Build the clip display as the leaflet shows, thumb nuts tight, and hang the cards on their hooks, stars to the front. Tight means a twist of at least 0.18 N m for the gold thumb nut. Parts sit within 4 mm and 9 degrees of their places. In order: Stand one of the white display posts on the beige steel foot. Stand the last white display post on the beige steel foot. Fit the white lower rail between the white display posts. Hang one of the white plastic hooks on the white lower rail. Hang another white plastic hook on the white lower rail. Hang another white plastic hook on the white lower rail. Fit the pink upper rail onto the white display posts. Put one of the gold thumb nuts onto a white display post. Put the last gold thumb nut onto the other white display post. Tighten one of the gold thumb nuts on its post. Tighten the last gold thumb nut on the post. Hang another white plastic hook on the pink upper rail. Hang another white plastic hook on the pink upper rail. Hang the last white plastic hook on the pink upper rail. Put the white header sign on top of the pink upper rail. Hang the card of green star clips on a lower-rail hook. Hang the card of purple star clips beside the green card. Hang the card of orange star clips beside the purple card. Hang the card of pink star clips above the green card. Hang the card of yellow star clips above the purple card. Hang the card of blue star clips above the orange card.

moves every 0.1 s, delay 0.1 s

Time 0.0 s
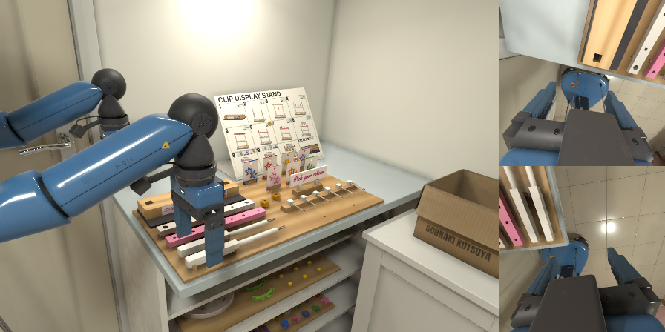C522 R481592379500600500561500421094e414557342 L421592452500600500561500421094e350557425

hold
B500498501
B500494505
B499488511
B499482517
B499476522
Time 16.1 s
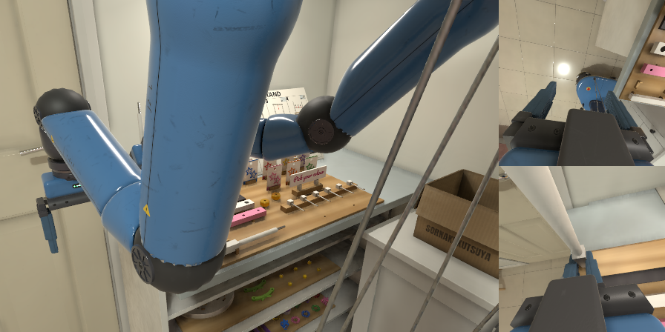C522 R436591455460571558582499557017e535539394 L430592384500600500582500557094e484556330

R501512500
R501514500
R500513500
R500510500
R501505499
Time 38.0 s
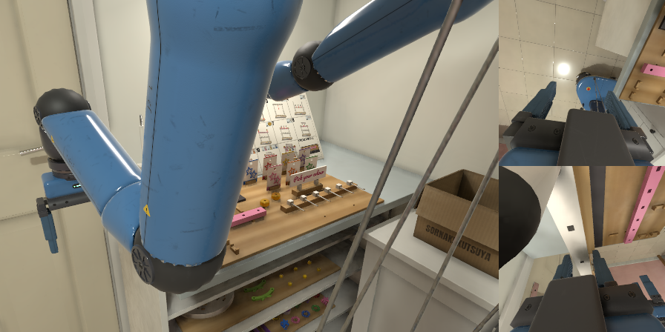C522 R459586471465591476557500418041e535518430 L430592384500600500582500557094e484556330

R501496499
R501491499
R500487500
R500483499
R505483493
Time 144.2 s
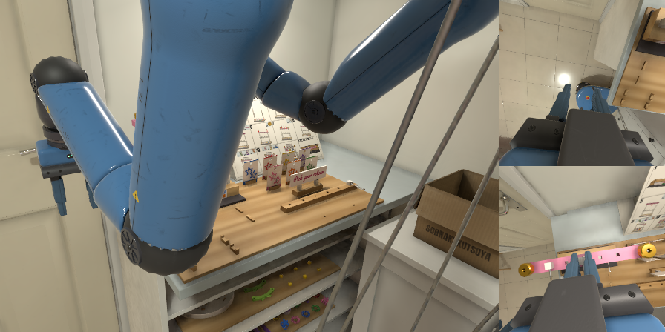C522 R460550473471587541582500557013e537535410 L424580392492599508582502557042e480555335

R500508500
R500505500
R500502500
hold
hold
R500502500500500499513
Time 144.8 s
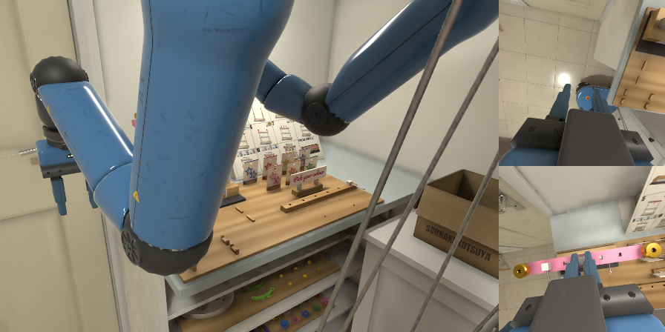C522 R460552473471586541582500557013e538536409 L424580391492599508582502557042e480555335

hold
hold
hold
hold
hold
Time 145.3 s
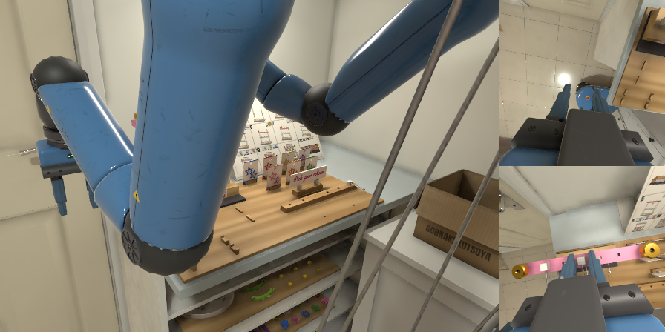C522 R461552473472587541582500557026e538536409 L424580392492599508582502557042e480555335

R500498498
R502493496
R507486491
R516483483
R528490484
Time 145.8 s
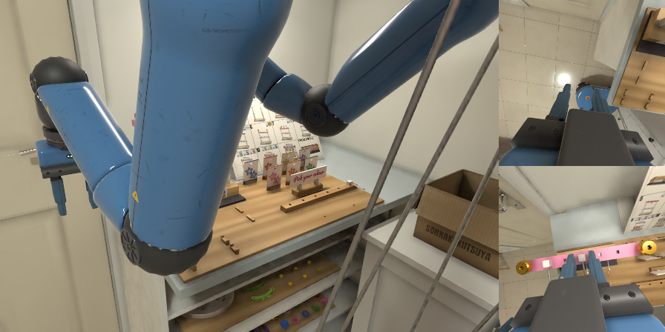C522 R462550471472587541582500557026e538536409 L424580392492599508582502557042e480555335

R540503493
R547514503
R548521510
R547525513
R546525513
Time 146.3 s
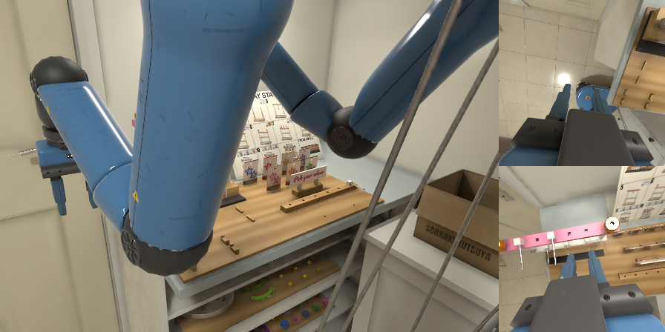C522 R483552469471587541582500557026e552546405 L424580391492599509582502557042e480555335

R545525513
R545524513
R546524512
R546524512
R546525513
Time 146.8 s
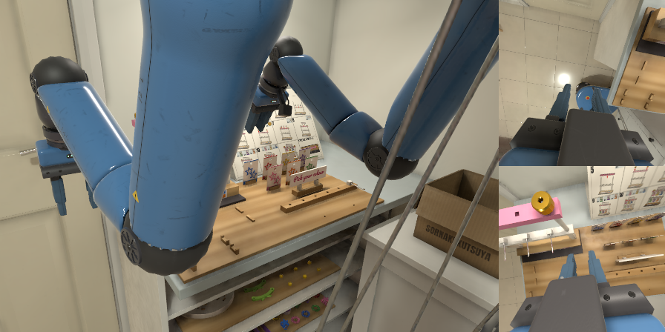C522 R508566477471587541582500557026e569554399 L424580391492599508582502557042e480555335

R546524513
R545524512
R545524512
R545524512
R546525512
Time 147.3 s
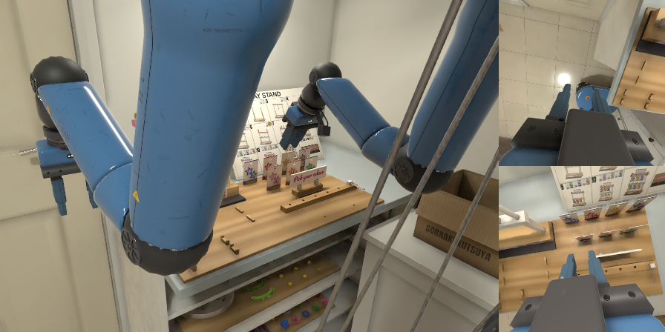C522 R533580485471587541582500557026e581557393 L424580392492599508582502557042e480555335

R546524513
R546524513
R545524513
R545524512
R545523512
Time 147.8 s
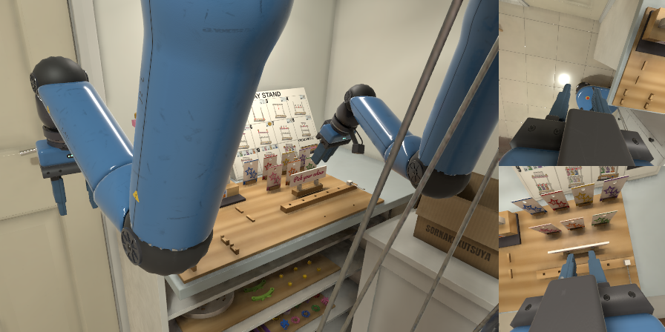C522 R558593493471587541582500557026e586558391 L424580392492599508582502557042e480555335

R544523512500501500500
R539521511
R533517509
R524512507
R515508504
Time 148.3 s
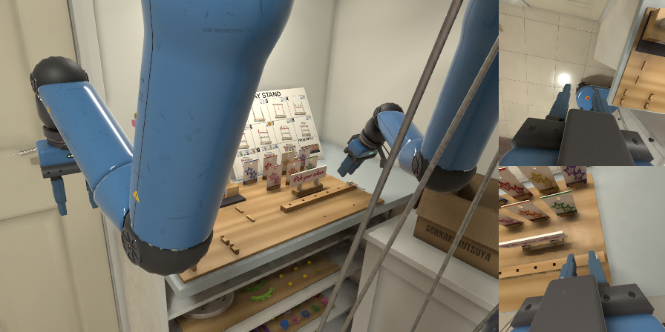C522 R580605500471587541582501557026e590557396 L424580392492599508582502557042e480555335

R508504501
hold
hold
hold
hold
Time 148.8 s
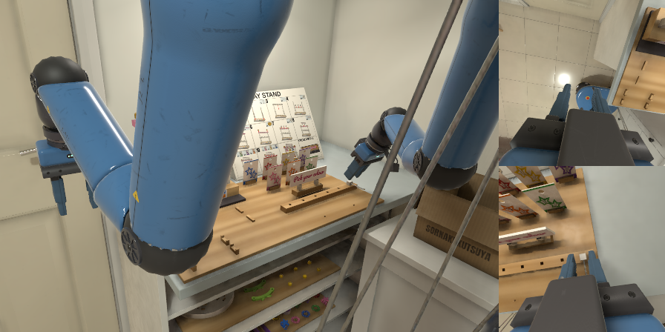C522 R584608501472587541582500557026e591556397 L424580392492599508582502557042e480555335

R499503501
R499507502
R499511503
R499513503500500499474
R499510502
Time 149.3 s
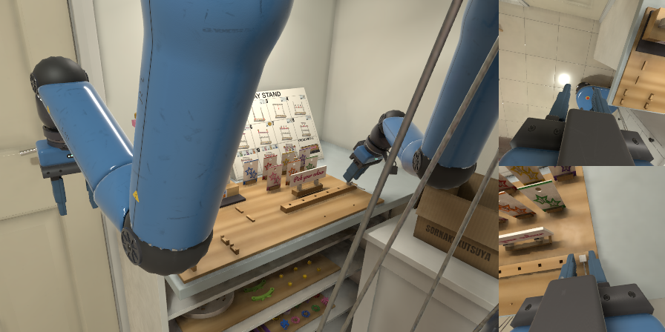C522 R583610502472587541582500557026e591556398 L424580392492599508582502557042e480555335

R499506501
R500503500
hold
hold
R500500500
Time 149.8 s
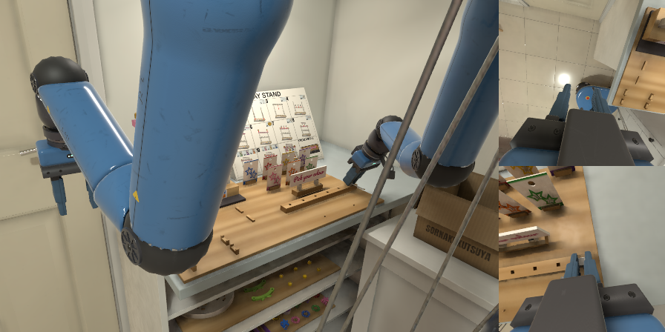C522 R583614502472587541582499557013e591556399 L424580392492599508582502557042e480555335

hold
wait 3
R500492500
R499482500
R492474498
R482470494
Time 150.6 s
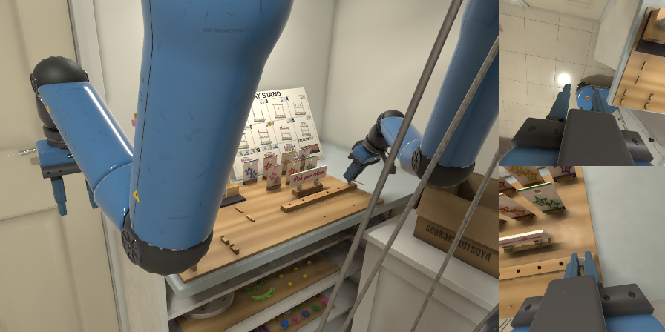C522 R583609503472587541582499557013e591556399 L424580392492599508582502557042e480555335

R469470491
R460471489
R457473488
R456473488
R456473489
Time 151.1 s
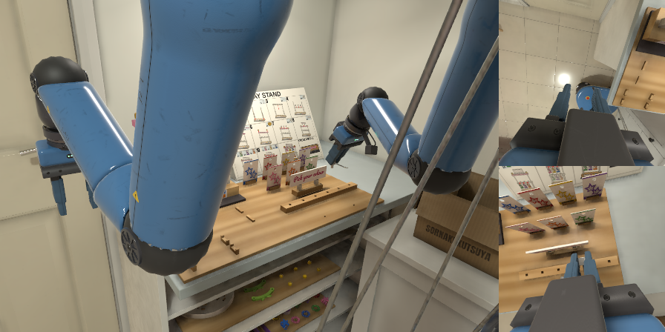C522 R564593496473587541583499556013e588557394 L424580391492599508582502557042e480555335

R456473488
R456473488
R456472488
R456472488
R456473488
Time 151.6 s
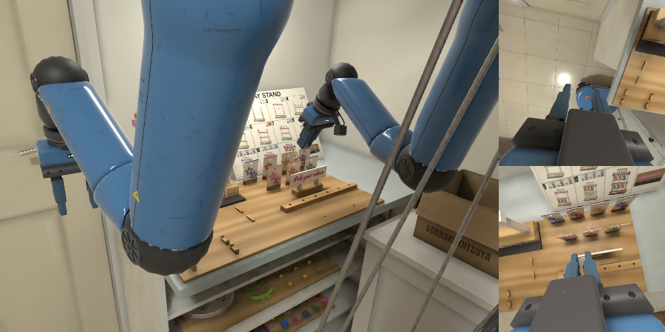C522 R540578489473587541582499557013e582557395 L424580392492599508582502557042e480555335

R456473489
R456473489
R457473488
R457472488
R456472488
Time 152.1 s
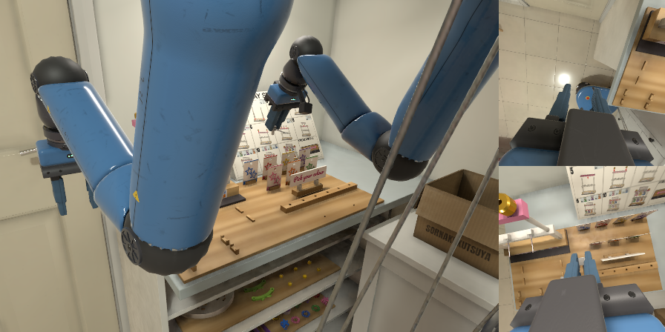C522 R516563482473587541582499557013e572554401 L424580392492599508582502557042e480555335

R456473488
R456474489
R455475492
R455480500
R456488509
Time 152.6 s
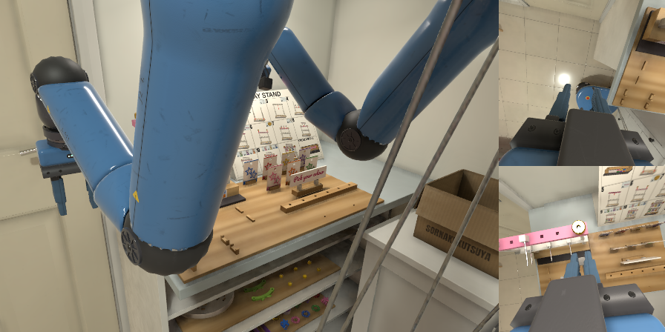C522 R491549476473587541582499557013e556547407 L424580392492599508582502557042e480555335

R464496515
R474501518
R484503515
R492502510
R498501504501500501500
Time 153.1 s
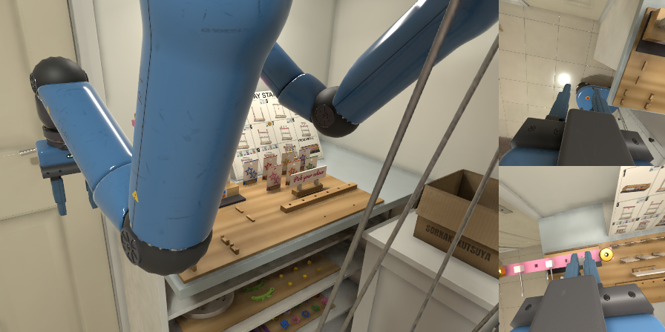C522 R475548483473587541582499557013e544537414 L424580392492599508582502557042e480555335

R500500501
hold
hold
R500501499499500500500
R500503499
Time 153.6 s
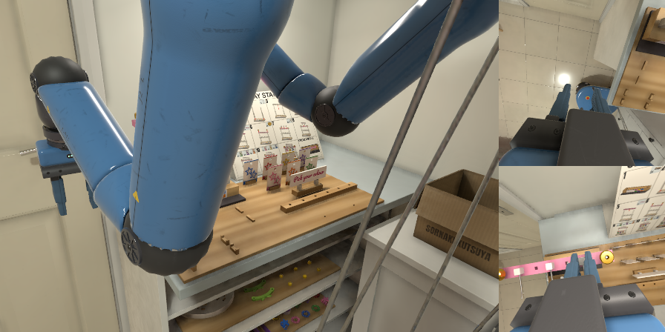C522 R475548484472587541582500557013e544537414 L424580391492599508582502557042e480555335

R500505499
R500507499
R500508499
R501509500
R501506500
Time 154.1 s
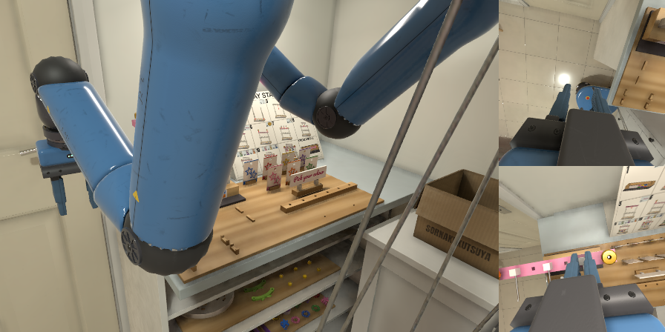C522 R475552483472587541582500557013e545538414 L424580392492599508582502557042e480555335

hold
hold
hold
R500501500499500500513
hold
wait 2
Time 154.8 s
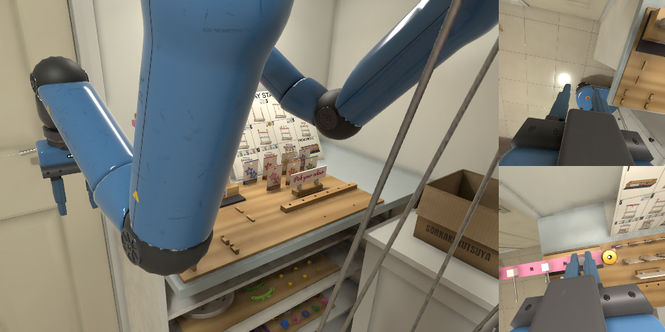C522 R475552483472587540582500557013e545538413 L424580391492599508582502557042e480555335

hold
hold
R501497499
R502491496
R507486491
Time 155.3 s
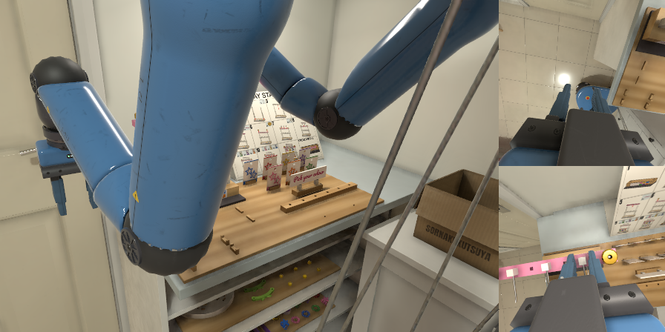C522 R475552483472587540582500557026e545539413 L424580392492599508582502557042e480555335

R513484485
R518488484499502500500
R521496488496506500500
R523505495493509501496
R524512501491512502500
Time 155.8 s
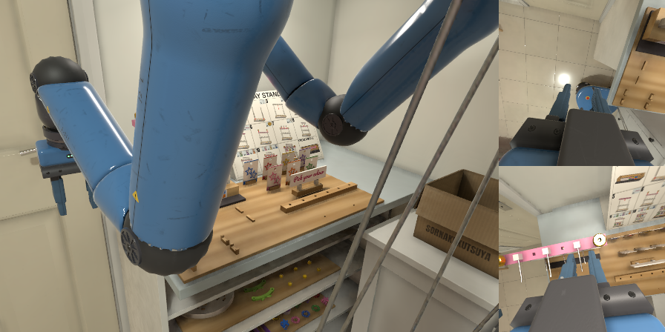C522 R483546477473588539585502553026e548541411 L424580391492599508582502557042e480555335

R525518505490514502500
R525519507489515502500
R525519507489515502500
R525519506490515502500
R525519505490515502500
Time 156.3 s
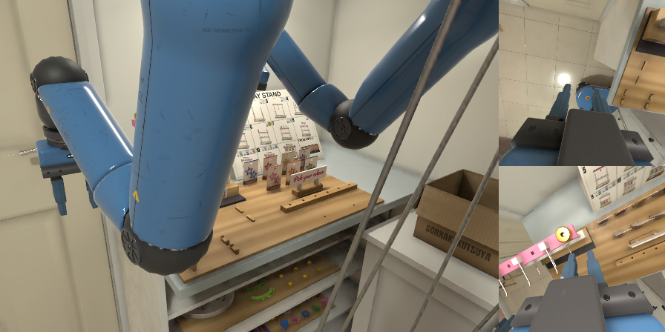C522 R496555480479594528595513528022e554543413 L424580392492599508582502557042e480555335

R524519506490514502500
R524519506490514502500
R525519506489515502500
R525519506489515502500
R524519506490514502500
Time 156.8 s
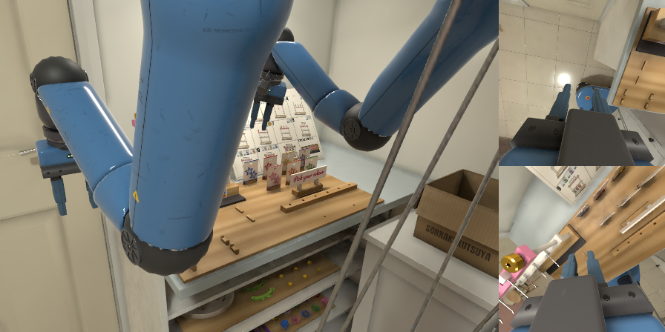C522 R509566483481597514598519498022e561545416 L424580392492599508582502557042e480555335

R524519506490514502500
R524518506490515502500
R524518506490515502500
R524518506490515502500
R523518507490515502500
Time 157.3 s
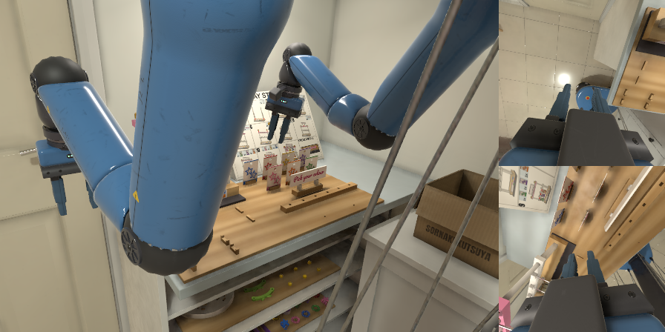C522 R523577487480598500592519467022e568545419 L424580392492599508582502557042e480555335

R523518507490514502500
R524518506490514502500
R524518506490515502500
R523518506490515502500
R523518507490515502500
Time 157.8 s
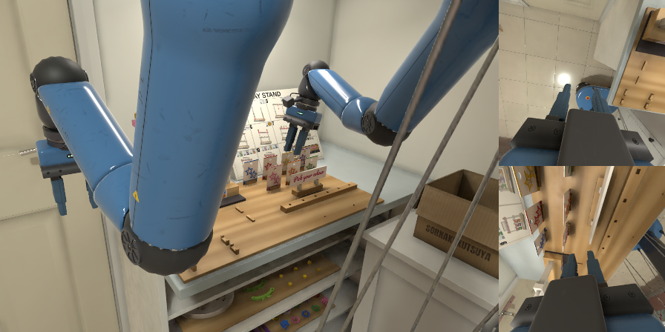C522 R535587491475596487579512439022e574544423 L424580392492599508582502557042e480555335

R523517507490514502500
R522517506490513502500
R517514505492511502500
R512509503495508501500
R507504502498505500500
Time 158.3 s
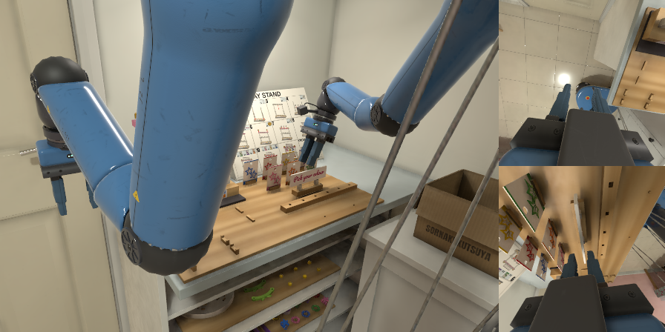C522 R547596495467591477560501420022e580541430 L424580392492599508582502557042e480555335

hold
R500500500500500500500
hold
hold
R500504500
